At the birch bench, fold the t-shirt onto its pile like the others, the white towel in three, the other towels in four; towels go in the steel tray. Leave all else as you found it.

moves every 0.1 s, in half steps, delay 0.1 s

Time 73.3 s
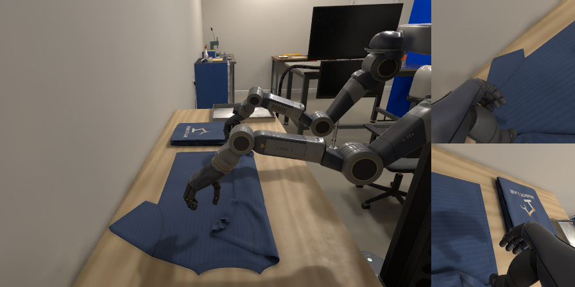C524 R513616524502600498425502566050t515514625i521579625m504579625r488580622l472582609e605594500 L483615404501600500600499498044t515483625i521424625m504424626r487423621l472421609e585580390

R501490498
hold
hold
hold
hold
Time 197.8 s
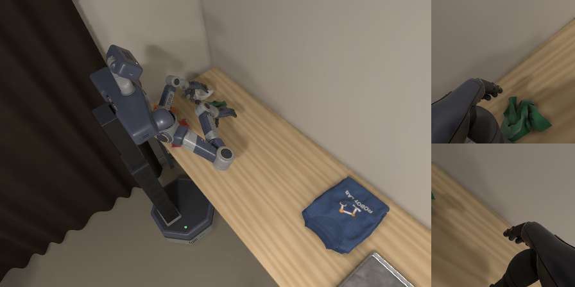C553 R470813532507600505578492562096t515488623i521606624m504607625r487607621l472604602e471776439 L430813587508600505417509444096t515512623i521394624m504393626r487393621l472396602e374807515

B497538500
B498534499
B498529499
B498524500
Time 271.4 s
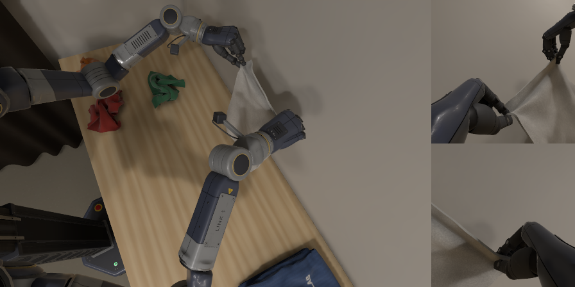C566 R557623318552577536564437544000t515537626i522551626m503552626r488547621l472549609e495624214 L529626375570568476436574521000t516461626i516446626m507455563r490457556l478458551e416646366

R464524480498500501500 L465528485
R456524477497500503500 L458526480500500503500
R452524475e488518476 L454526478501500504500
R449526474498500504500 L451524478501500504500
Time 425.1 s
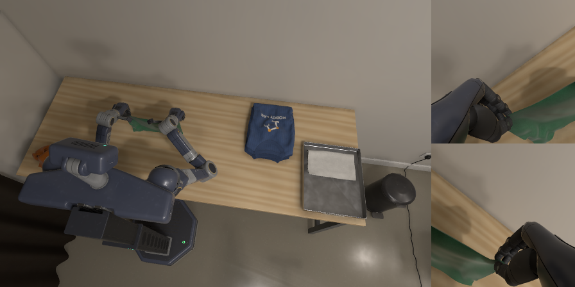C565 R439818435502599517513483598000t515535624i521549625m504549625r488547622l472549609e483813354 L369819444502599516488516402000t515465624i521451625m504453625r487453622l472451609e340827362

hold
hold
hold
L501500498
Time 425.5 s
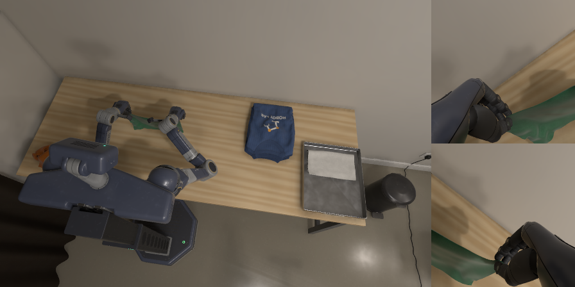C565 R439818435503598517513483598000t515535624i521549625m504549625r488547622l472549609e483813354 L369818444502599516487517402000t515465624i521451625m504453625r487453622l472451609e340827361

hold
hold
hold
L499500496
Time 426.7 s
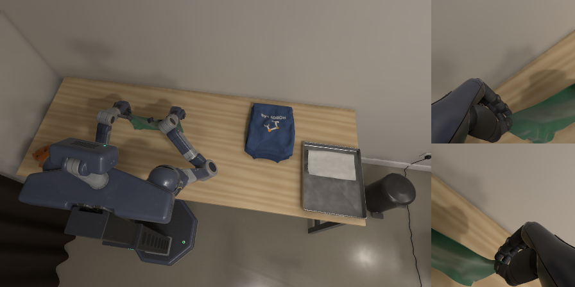C565 R439818435503598517513483598000t515535623i521549625m504549625r488547622l472549609e483813354 L370818444502599516487517402000t515465624i521451625m504453625r487453622l472451609e340827361

hold
R494500461498500501500 L494500461
R489502422 L488502424
R487502407498500499500 L486500409498500501500
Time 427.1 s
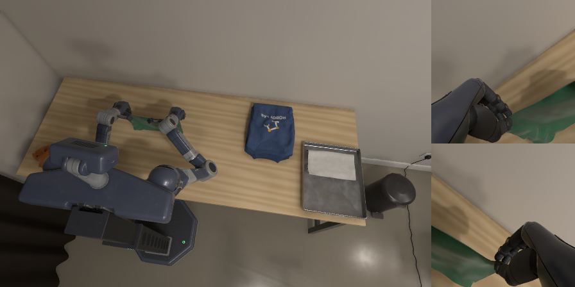C565 R438818430502599516513484598000t515535623i521549625m504549625r488547622l472549609e482816350 L369819439502599516487517402000t515465624i521451625m504453625r487453622l472451609e340829355

R488504409496500499500e492526454 L486500409
R489506414496500501500e490522454 L487504415496500501500
R489510420496500501500e485524450 L487508421
R490514424494500500500e479524448 L488510426496500501500
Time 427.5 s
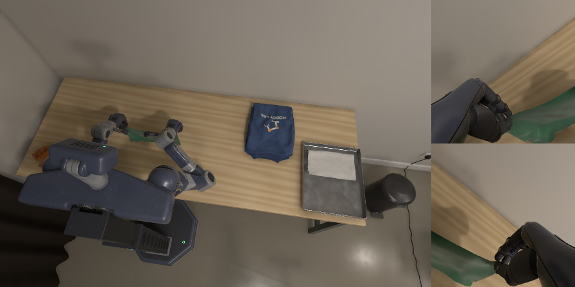C565 R436819411502599515513485598000t515535623i521549625m504549625r488547622l472549609e480822338 L366819420502599515487515402000t515465624i521451625m504453625r487453622l472451609e340832340

R489514428e478522446 L489514428
R490514433496500501500e482518445 L490516433496500501500
R491516437496500501500e494510448 L490516439496500501500
R491520450496500501500e510500459 L493520452496500501500
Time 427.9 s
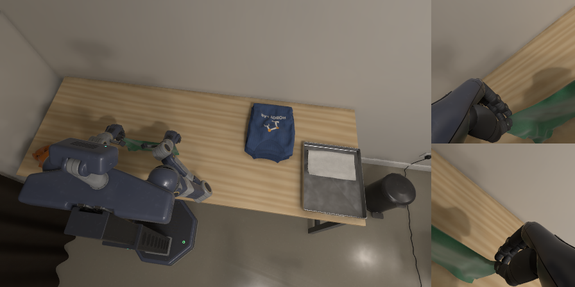C565 R434822396501599512513488598000t515535623i521549625m504549625r488547622l472549609e477826326 L364823405501599512487512402000t515465624i521451625m504453625r487453622l472451609e340832323

R495524465494500500500e520492473 L495524465496500501500
R498526485494500500500e517490484 L498526485494502500500
R501526504494500500500 L501526504492500500500
R504526524489500501500 L503526526489500501500
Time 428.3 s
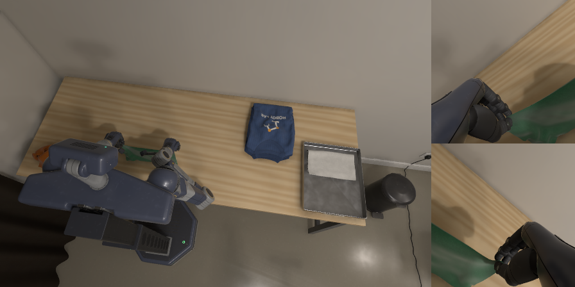C565 R433827390501600508513492599000t515535623i521549625m504549625r488547622l472549609e480824322 L363828399501600508487508401000t515465624i521451625m504453625r487453622l472451609e341830315

R505526541485500502500 L505524541487500502500
R505526549485500502500 L505524549485500502500
R506526554487500502500 L507524556485500502500
R507526556487500502500 L509526557487500502500
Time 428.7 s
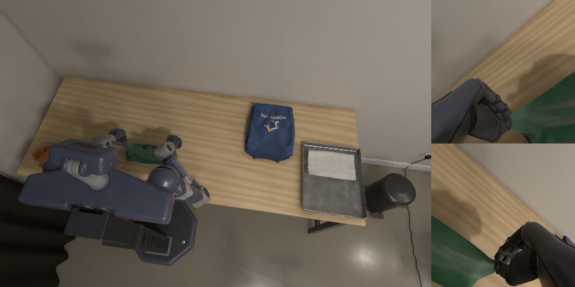C565 R434834399500600497513503599000t515535623i521549625m504549625r488547622l472549609e474827328 L365834408500600498487498401000t515465624i521451625m504453625r487453622l472451609e340833331

R509528557487500502500 L509528555487500502500
R509530555487500502500 L507532554485500502500
R509534555487500502500 L507534554485500502500
R507536554487500502500e517476551 L507536554487500502500
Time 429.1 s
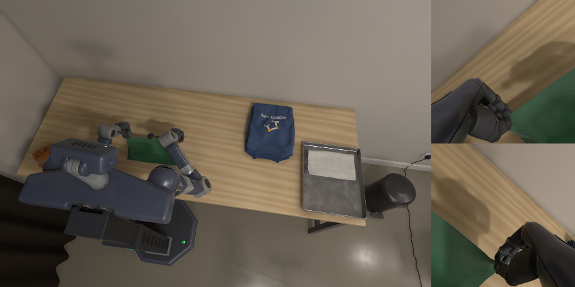C565 R436841411498599486513514598000t515535623i521549625m504549625r488547622l472549609e477823340 L366841421498599486487486402000t515465624i521451625m504453625r487453622l472451609e340831346

R508536552487500502500e515474550 L508536552487500501500
R508534552487500502500 L506536552487500501500
R507536550487500502500 L507536550487500502500
R505536547487502502500 L507536548487500502500
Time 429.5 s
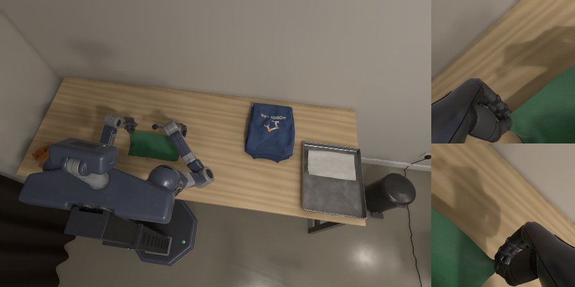C565 R438849423497597474512526596000t515535623i521549625m504549625r488547622l472549609e479817351 L368849432496597475487475404000t515465624i521451625m504453625r487453622l472451609e340828358

R506536545489502501500 L506534545489500501500
R507532541489500501500 L506532543489500501500
R506530537489500501500 L506530539491500502500
R505528535491500502500 L505528535491500502500
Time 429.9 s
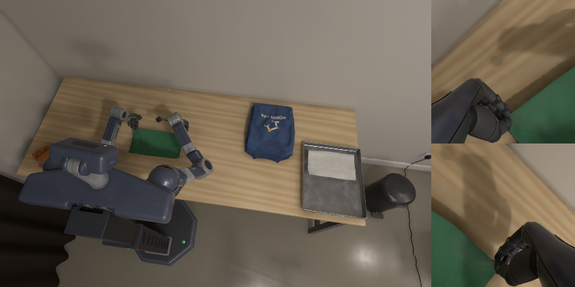C565 R439857433495593465513536593000t515535623i521549625m504549625r488547622l472549609e477813360 L369857442495594465487465407000t515465624i521451625m504453625r487453622l472451609e342824368

R503526532493500502500 L504526530491500502500
R506524531494500500500 L504524528494498500500
R505520526494500500500 L503522526494498500500
R502512515 L502512515
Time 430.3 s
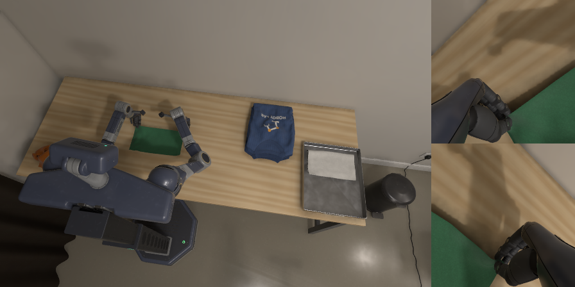C565 R440863440495591458512542590000t515535623i521549625m504549625r488547622l472549609e474809367 L370863449495591459488459410000t515465624i521451625m504453625r487453622l472451609e343819376

hold
hold
hold
hold
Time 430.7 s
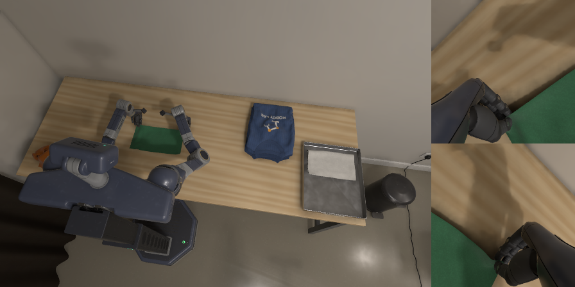C565 R440864441494591458512543590000t515535623i521549625m504549625r488547622l472549609e473809368 L370864451494591458488458410000t515465624i521451625m504453625r487453622l472451609e343819376

hold
L500500500
L499498502
L498498499
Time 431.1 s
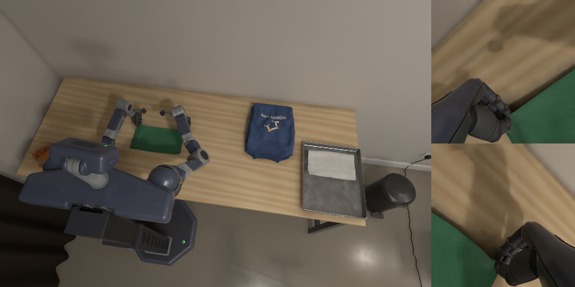C565 R440864441494591458512542590000t515535623i521549625m504549625r488547622l472549609e473809368 L370864451494591458488458410000t515465624i521451625m504453625r487453622l472451609e343819377

hold
hold
hold
R500498500t501507498i500495498m501500499r500501500l500502500 L500496500t501493498i499506498m500500499r500499500l500499500
R501496504t501502499i500502500m500506500r499507500l499508501 L501496502500502500500t501498500i500498500m500493501r500493500l500494500
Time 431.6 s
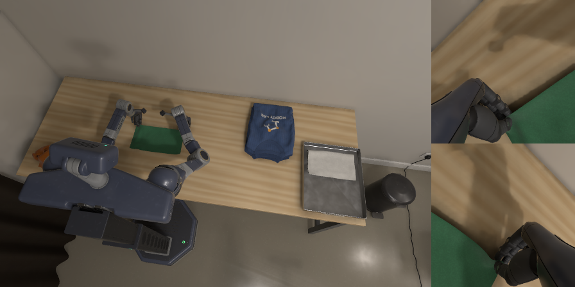C565 R440864441494591458512542590000t515535623i521549625m504549624r488547622l472549609e473809368 L370863451494591458488458410000t515465624i521451625m504453624r487453622l472451609e343819377

R501494504t500497501i500513502m500512501r499517502l499513501 L503496503t500503500i500489500m500489500r500488500l499487501
R501494504t500495501i500514501m500512501r500512500l500514500 L501496502t500505501i500487501m500489500r500485500l500485500
Rt500494501i500512500m500509501r501507499l501509499 L500496500i500486501m500489501l500490500
Ri500505499r501504499l501505499 Li500492500l501495499
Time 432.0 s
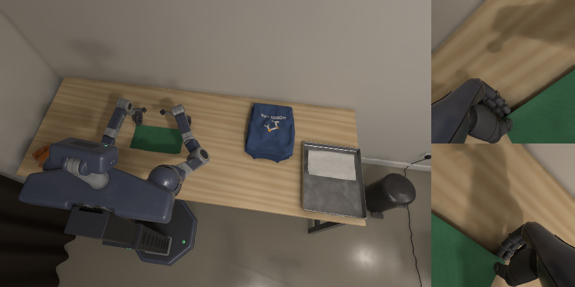C565 R440863443494591458512542590015t515532624i521562626m504561625r487561622l472563610e473808369 L371863452494591458488458410014t515469624i521439626m504441625r487438622l472436609e344818378

Rm500502500 Lm500496501
Li500500499
hold
hold
R500490508504500499500t500496500i500504500m500505500r500505500l500505500 L500490506504500499500t500503500i500497500m500496500r500497500l500496500
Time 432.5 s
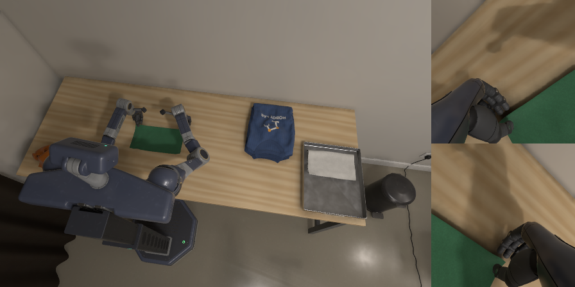C565 R440863443494591458512542590018t515530624i521564625m504563625r488564622l472565609e473808369 L371863452494591458488458410018t515470625i521437625m504437626r487436622l473435609e344818378

R502480515511500499500t500489500i500511500m500511500r500509500l501511500 L502480515511500499500t500511500i500489500m500489500r500490500l500489500
R502468513517500499500i500510500r500509500l500511500e514496496 L501468513517500499500r500490500l500489500
R501462504521500498500r500507500 L501462504522500496500r500492500
R501458496526496497500 L498460493524502494500
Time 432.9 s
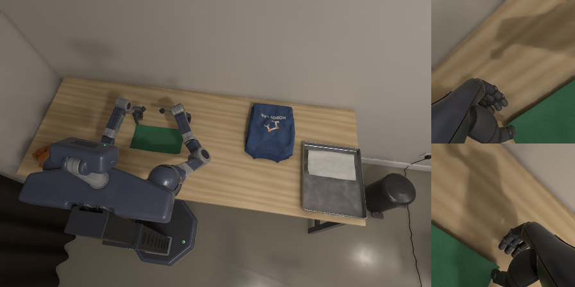C565 R441857446495595469513532594039t515520624i521574625m504574625r488574622l472576609e476808367 L371857455496595469487469406039t515480625i521426625m504427626r487426622l473424609e343819376

R503460490526492497500 L494460486524508494500
R504466487519482499500 L491466479518518495500
R504474487512472501500 L490474476512528495500
R506482487508468502500 L488480476507532496500e478510481
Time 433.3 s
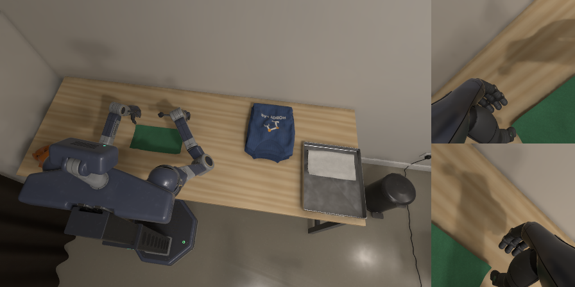C565 R441850444499599483500517599040t515519624i521574625m504574625r488575622l472577609e480811360 L369850452497599484474483405040t515481625i521426625m504426626r487425622l473423609e340824368

R506484487508466502500 L487482473507534496500
R506482485508466502500 L487484471507534496500
R507482483510468503500 L488482470507532496500
R507482483510468503500e520498481 L486482469505532495500
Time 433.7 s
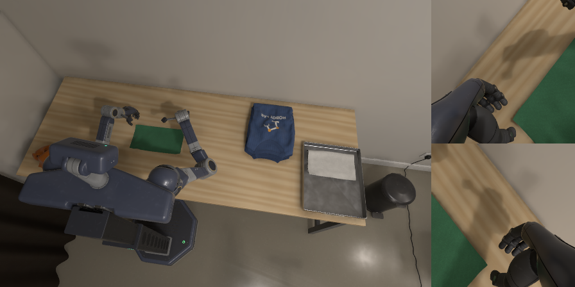C565 R443846442501599490475510596040t515519624i521574625m504574625r488575622l472577609e484812355 L367846447496599491450490414040t515481625i521426625m504426626r487425622l473423609e337826363

R506482485507468504500 L485482471505532495500
R508482486508468502500 L487484473507532496500
R508484486510468503500 L487484473507532496500
R506484485508466502500 L485484471508534494500
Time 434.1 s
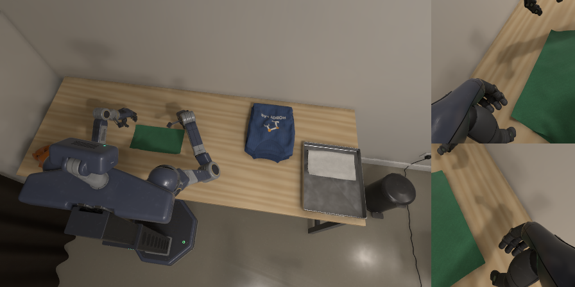C565 R445843439501600497452503588040t515519624i521574625m504574625r488575622l472577609e487812351 L364843441498600497430496428040t515481625i521426625m504426626r487425622l473423609e335827359

R506484485508468502500 L485484473505530495500
R505488491506482502500 L492490483503518497500
hold
hold
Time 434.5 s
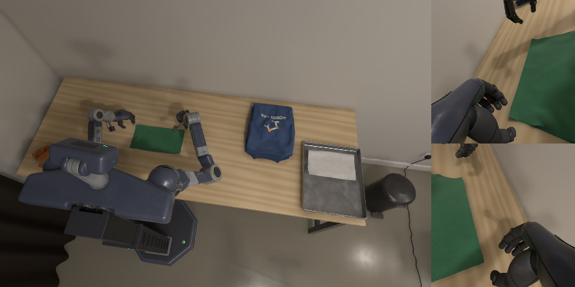C565 R446840438500600501439499579040t515519624i521574625m504574625r488575622l472577609e489812349 L363841437500600501420501439040t515481625i521426625m504426626r487425622l473423609e334828358

L498498499
R494500498500498500500 L501498496500502500500
R477504500498486499500 L517504478500514500500
R456508502498474499500 L534508460499526502500
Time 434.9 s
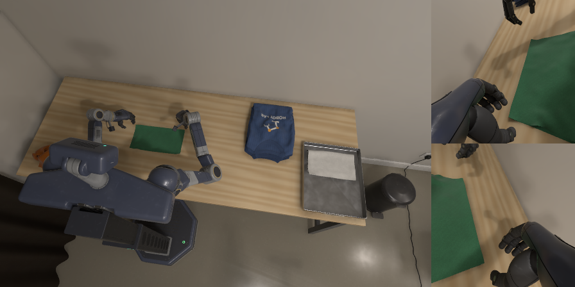C565 R444841438500600500436500577040t515519624i521574625m504574625r488575622l472577609e489811350 L364841436500600500418500443040t515481625i521426625m504426626r487425622l473423609e334828358

R447510504500468500500 L540510453499532502500
R446510506500468500500e492482535 L542510454500532500500
R447508504500468500500 L542510454498532499500
R447508504500468500500 L540510453498532499500
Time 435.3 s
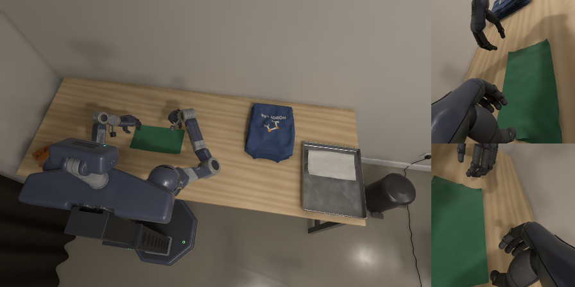C565 R432843439500600499419501559040t515519624i521574625m504574625r488575622l472577609e486808358 L373843426499600500407499464040t515481625i521426625m504426626r487425622l473423609e335829355

R447510504502468501500 L540510453500532500500
R447512504502468501500 L542512456500532500500
R449516502500472500500 L542516462498528499500
R451518503500476500500 L542520470498524499500
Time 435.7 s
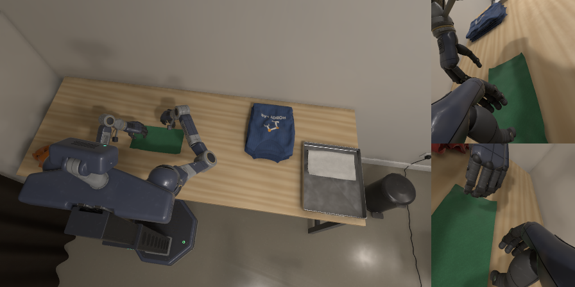C565 R421847440500600499408501538040t515519624i521574625m504574625r488575622l472577609e481805366 L383846417499600500401499487040t515481625i521426625m504426626r487425622l473423609e336830353

R454522501500480500500 L542522477501522498500
R454526500500482500500 L543524481501520498500
R454526500502482501500 L542526483500520500500
R456526500501480502500 L540526482500520500500
